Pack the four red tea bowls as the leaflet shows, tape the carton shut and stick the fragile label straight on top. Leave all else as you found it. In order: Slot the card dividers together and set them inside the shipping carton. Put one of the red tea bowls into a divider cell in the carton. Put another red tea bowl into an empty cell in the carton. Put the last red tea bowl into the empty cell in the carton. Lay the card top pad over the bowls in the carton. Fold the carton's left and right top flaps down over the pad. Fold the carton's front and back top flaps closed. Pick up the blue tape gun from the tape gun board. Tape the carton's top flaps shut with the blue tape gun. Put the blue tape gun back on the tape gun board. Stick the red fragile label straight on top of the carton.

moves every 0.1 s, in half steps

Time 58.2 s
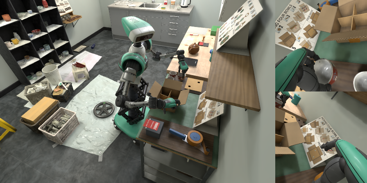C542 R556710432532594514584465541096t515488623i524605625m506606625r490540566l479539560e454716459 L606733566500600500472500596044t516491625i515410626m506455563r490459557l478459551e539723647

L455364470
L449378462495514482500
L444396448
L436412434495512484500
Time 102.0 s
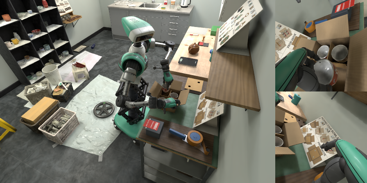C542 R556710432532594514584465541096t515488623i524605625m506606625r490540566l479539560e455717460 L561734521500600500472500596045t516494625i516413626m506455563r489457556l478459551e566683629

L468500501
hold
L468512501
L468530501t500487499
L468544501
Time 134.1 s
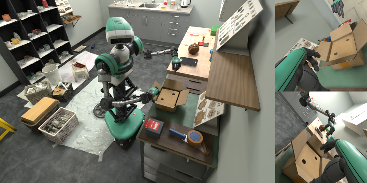C542 R531719475539587530527458587088t515495625i523599625m506598625r490540566l479539560e423717467 L587721565501593462499538593087t516513623i520394624m504428620r488447610l479458592e511720654

Lm500467505r500450513l492444514
L441496522m500485500r501474499l497464494
Lm500493500r500488498l500485493
hold
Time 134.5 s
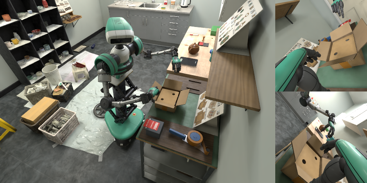C542 R531719475539587530527458587088t515495625i523599625m506598625r490540566l479539560e423717467 L587721565501593462499538593096t515513623i521394624m504394625r488395622l472400605e511719654

hold
Ll499496498
hold
hold
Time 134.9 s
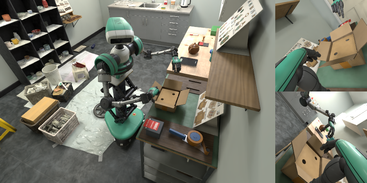C542 R531719475539587530527458587088t515495625i523599625m506598625r490540566l479539560e423717467 L587721565501593462499538593096t515512623i521394624m504394625r487393622l472396602e511719654

hold
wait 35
L446532510498508494500
L450568500498510494500
L440588498498510494500
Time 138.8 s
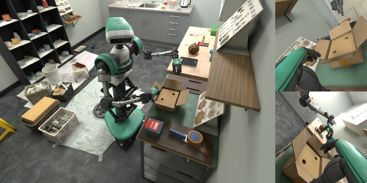C542 R531719475539587530527458587088t515495625i523599625m506598625r490540566l479539560e423717467 L589728564500593462499538592096t516512623i521394624m504394625r487393622l472395602e511721653

L426598497500512496500e526522437
L416602495e524522437
L408592489500514496500e526524431
L395554466498516496500e533522423
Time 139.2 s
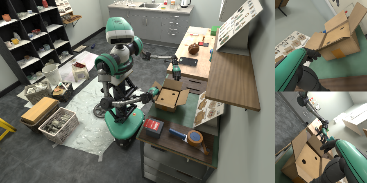C542 R531719475539587530527458587088t515495625i523599625m506598625r490540566l479539560e423717467 L589747563500593463499537593096t516512623i521394624m504394625r487393622l472395602e507724652

R467442587 L390510446e541518421
R479470587 L386474438496516494500e549512420
R489500590485476471500 L386458436
R489516592487476472500 L386448434494516492500
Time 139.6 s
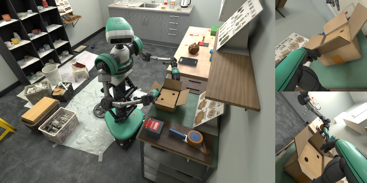C542 R533727475538587531527458587088t515495625i523599625m506598625r490540566l479539560e423719468 L585744553500593463499537593096t516512623i521394624m504394625r487393622l472395602e508725650

R485510596 L386446432
R486466612485476469500 L387448428492518490500
R491412630485476467500 L387450422488518488500
R493378640485476465500 L389458422487518486500i501496499
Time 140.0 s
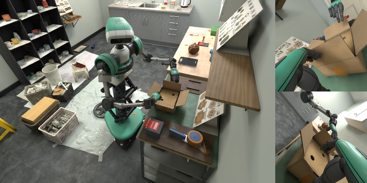C542 R537736480537587531527457586089t515495625i523599625m506598625r490540566l479539560e424722472 L579739540500593463498537593096t516512623i520397625m504394625r487393622l472395602e511726645

R495364640483478463500 L393464424487516484500
R495368642 L398472430485516483500i501495498e540510397
R493378646483480467500t500502500 L404478439
R497394648477482469500 L414480451485516481500i502496498
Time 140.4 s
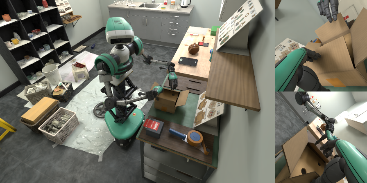C542 R542728493537588530528459587091t515492624i523599625m506598625r490540566l479539560e430723473 L574745529500593462498538593096t516512623i520396625m504394625r487393622l472395602e511728640

R497410646469484473500 L417474459
R495428642465488477500t500506501 L421458469
R495444636463490481500t500507501 Li501494498
R491458626465490483500
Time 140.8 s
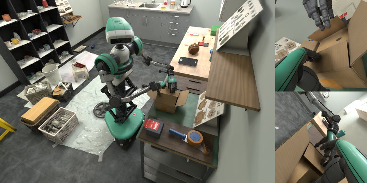C542 R549732507531594511535478591093t515491623i523599625m506598625r490540566l479539560e439721475 L573751526501593462499538593096t516512623i522394624m504394625r487393622l472395602e509730638

R490466618469490483500t500509502
R486466608475488481500t500509502 Li499501500m501500500
R485458596481486479500t501510502 L425426481i499503501
R479440585489484478500 L423390481i499503501
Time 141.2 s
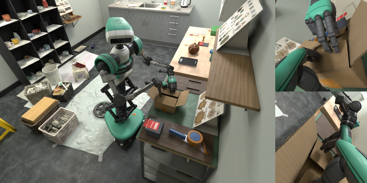C542 R552743513523597491540499592089t514494624i523599625m506598625r490540566l479539560e445720478 L573750526501593462499538593096t515513623i521393623m504393625r487393622l472395602e509730638

L423352483485518483500
L429334481485516481500
R473414579 L437338476485512479500
Ri501498500 L457352460487506478500m499500500
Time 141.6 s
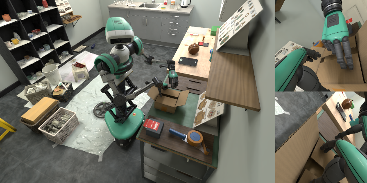C542 R553745513522597489541501591087t514497624i523600625m506598625r490540566l479539560e446720479 L575733526502593463496537593096t516512623i521394624m505393625r487393622l472395602e516726637

Rt502504501i501498501 L480364445489500478500
Ri501498501 L494368432489494476500
Ri501498501 L499366424487492474500
Rt502503501 L499356416485490473500
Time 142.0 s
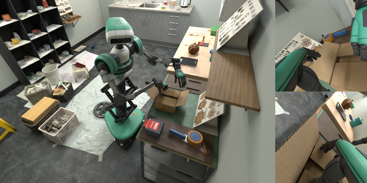C542 R553745513522597489541501591086t515497625i524599626m506598625r490540566l479539560e446720479 L590727518505595470478530593096t516512623i521394624m504393625r487393622l472395602e525720625

Ri500498500 L493346410483492471500
L485334405479494469500
Rt502502500i500498500 L471330403475500467500
L443362412471510467500
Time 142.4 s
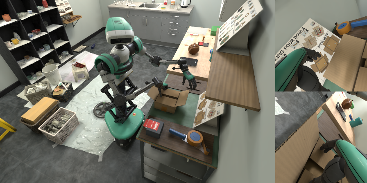C542 R553745513522597489541501591087t515497625i524599625m506598625r490540566l479539560e446720479 L608727508508597479458522588096t516512623i521394624m504393625r487393622l472395602e532713610

Rt502501500 L415392423465518467500
Ri500497501 L396390434
L384364442463526465500
Rt502501500 L370332453467526467500e514472446
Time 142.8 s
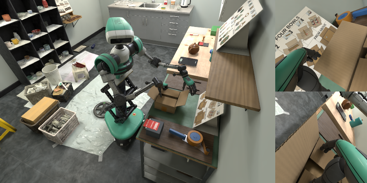C542 R553745513522597490541500591087t515496624i524598625m506598625r490540566l479539560e446720479 L609742509509598481455521587096t516512623i521394624m504393625r487393622l472395602e528717610

L357308465469526467500e518470457
L347310476473526469500
Rt503501500 L343324480475526473500
Rt503500501 L340348488477526475500i502507503
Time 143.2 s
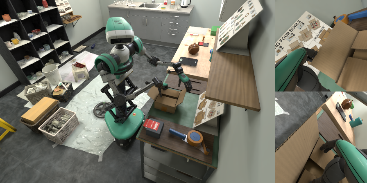C542 R553745513522597490541500591087t515496624i524598626m506598625r490540566l479539560e446720479 L598736515511598482454521586096t516512623i519387621m504393625r487393622l472395602e526720620

L340372494479526477500i502509504
L342396498481526479500i502512505
L346414498481524479500i502511504
L356428499481522479500
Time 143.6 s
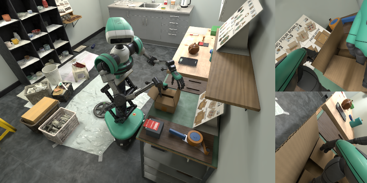C542 R553745513522597490541500591087t515496625i523598626m506598625r490540566l479539560e446720479 L583735522510598481454521586096t515513623i522396625m504393625r487393622l472395602e520724630

Rt502500500i501499500 L368442497481520481500
L384450494483520483500i501503501
L396454488483520485500
Rt500500499i500499500 L406462485
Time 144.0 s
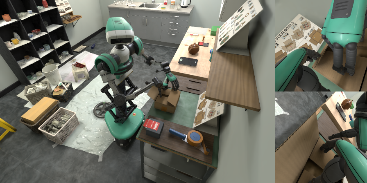C542 R553745513522597490541500591087t517496625i524598625m506598625r490540566l479539560e446720479 L573742526511598481453521586096t516512623i520393624m504393625r487393622l472395602e513728638

Rt498500499 L415466481482520487500
L421454479i502507502
Rt499499500 L427438477484518487500i502506502
Ri500499500 L431430475m501502501
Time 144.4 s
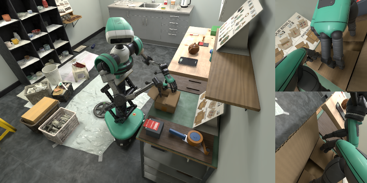C542 R553745513522597490541500591088t515496624i524598625m506598625r490540566l479539560e446720479 L571748527511598481454522586096t516512623i522395625m503392625r487393622l472395602e510729640

hold
R471406577 Li500504501m502503501
R467380575
R463344575t500499500i501500501m500501500 Li500502500
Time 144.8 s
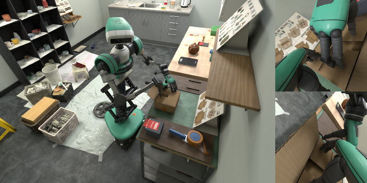C542 R552743513522597490541500591088t515495624i524597625m506598625r490540566l479539560e446720478 L571748527511598481454522586096t516512623i522397625m504392625r487393622l472395602e510729640

R447336572501480474500i500502500 Li499501500m501504501
R425352569505480476500i500502500 Li499502500
R400384560509482480500t500498500i500503500m500502500 Li499503501
R380410554513482482500t500499500i500502500 Li499505501
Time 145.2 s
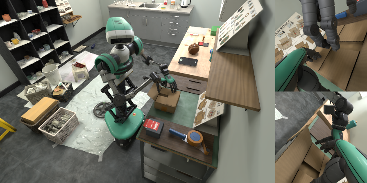C542 R545729512520598495543496590092t515493624i524600625m506600625r490540566l479539560e444717475 L571748527511598481454522586096t516512623i521398625m504392625r487393622l472395602e510729640

R366428549513484482500t500497500i500502500m500503500 Li499506502m501504501
R362436547515484483500t500499500
R360442547515484483500t500497499i500503499m500503500 Li500506501m501504500
R360448545515486485500t500499499i500501499 Li500505501
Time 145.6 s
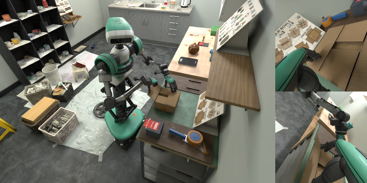C542 R525727509516598509547485587096t515491624i524603625m506603625r490540566l479539560e425721471 L571748526511598481454522586096t516512623i520400626m504394625r487393622l472395602e510729640

R368458545512486486500t500497499i500503499m500503500
R380470546510486486500 Li500506501
R408502549507486484500m500502500 Li500505501
R442534552503484484500 Li500506501
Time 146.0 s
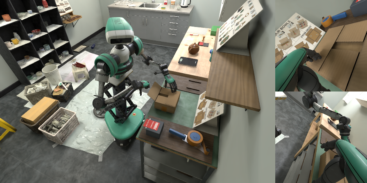C542 R509731507513597520551476583096t515488623i524606624m506606625r490540566l479539560e404722471 L571748526511598481455522586096t516512623i520401626m505395625r487393622l472395602e510729640

R468540553499484484500 Li501505501
R482526549 Lm500501500
R503478540495484480500 Li501506502m499500501
R521428535495484478500
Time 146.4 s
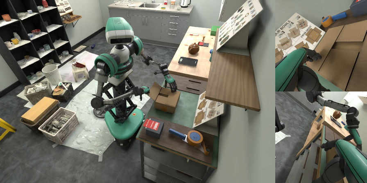C542 R511744506513597520550476583096t515488623i524606624m506606625r490540566l479539560e402724474 L571748527511598481454522586096t516512623i521401626m505395625r487393622l472395602e510729640

R531404533495484476500 Li500507501
R533398537493482476500 Li500506501m500499500
R537400539491480476500r500501501
R541404539491478474500 Li501506501
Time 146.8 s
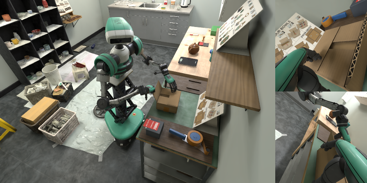C542 R523736500514597520550476583096t515488623i524606624m506606625r490540566l479539560e416723471 L571748527511598481454522586096t516512623i520402626m504395626r487393622l472395602e510729640

R541412541491478472500 Li501506501m500499499
R542418546489478470500
R538426551489476468500
R534432555489476466500 Li500506501
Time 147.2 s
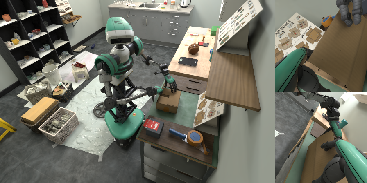C542 R538736494513597520549476584096t515488623i524606624m506606625r490540566l478539560e431721472 L571748527511598481454522586096t516512623i521403626m504394625r487393622l472395602e510729640

R524436561489476464500
R516436569 Li500507501
R509434576m497498501
R507432580487474462500m497496501 Li500507502
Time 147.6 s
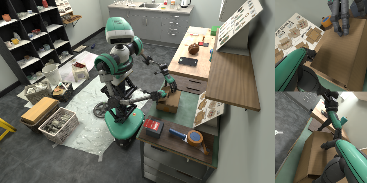C542 R545744491512597521550475583096t515488623i524606624m508610624r490540566l479539560e436720474 L571748527511598481454522586096t516512623i521403626m504394625r487393622l472395602e510729640

R501418582487474460500
R495398586m497495502 Li500506501
Rm497494502 Li500504500
Rm497493502 Li500503500
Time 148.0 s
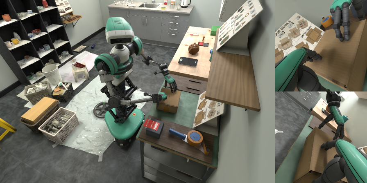C542 R546749490513597521550475583096t515488623i524606624m506609625r490540566l478539560e436721475 L571748527511597480454522586096t516512623i521403626m504394625r487393622l472395602e510729640

Li500504501
Rm498493501 Li500504501
Rm499493501
Rm499493501
Rm500493501
Rm500492501
hold
hold
Rm500492502
hold
Rm500491502
hold
Rm500491501
hold
hold
Rm500491501
hold
Rm500490501
hold
Rm500491502
Rm500491502 Li500504501
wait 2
Li500503500
hold
Li500503501
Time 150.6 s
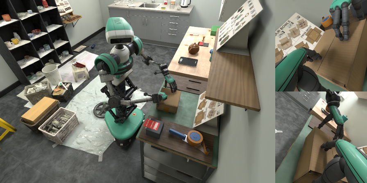C542 R547749490513597521551475583096t515488623i524606624m506606625r490540566l479539560e436721475 L571748527511598481455522586096t516512623i521402626m504394625r487393622l472395602e510729640

Li500506502
hold
Li500504500
Li500502500
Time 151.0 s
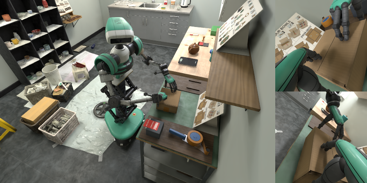C542 R547749490513597521551475583096t515488623i524606624m506606625r490540566l479539560e436721475 L571748527511598481455522586096t516512623i521403626m504394625r487393622l472395602e510729640

hold
Li500504501
hold
hold
Li500504501
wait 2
Li501503500
hold
Li500504501
Li500503501
Li500504501
Li500505501
R487380588 L435422476i500504501
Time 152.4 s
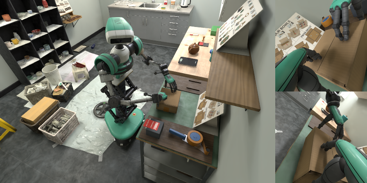C542 R547749490513597521551475583096t515488623i524606624m506606625r490540566l478539560e436721475 L571748527510598481454522586096t516512623i521402626m504394625r487393622l472395602e510729640

R471356591 L433386476i500504501
R453328592487474464500 L431346477485518485500i500504501
R443316594487476466500m500496500 L429328481483516481500i500504501
R441324594487478466500m500502500 L428332485481512479500
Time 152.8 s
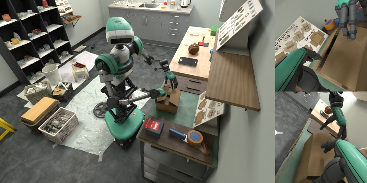C542 R541736491512597521552476582096t515488623i524606624m506598626r490540566l479539560e434720472 L571734527511598482453521586096t516512623i521406627m504394625r487393622l472395602e514726638

R447346588489486464500m500507499 L436348488479500477500i500497499
R453372580491496464500m500507499 L444368490477488475500i500490497
R457394575491504464500m500505499 L450386490475480475500i500489497
R457404573491506466500 L456396492473472473500e527500417
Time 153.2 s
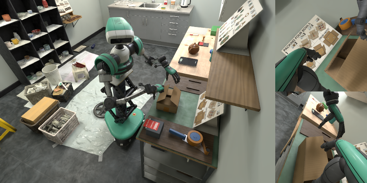C542 R539727491519596519563473573096t515488623i524606624m506606625r490540566l479539560e429720470 L575723528520596481436528572096t516512623i521396624m504394625r487393622l472395602e516726633

R460410569493510466500 L462406495471466471500e521504415
R462416569495512466500 L466412495469462469500i500499500e515506408
R464420565495514468500 L468416495469460471500e514506402
R466420565493514468500 L472416495465460473500e514502400
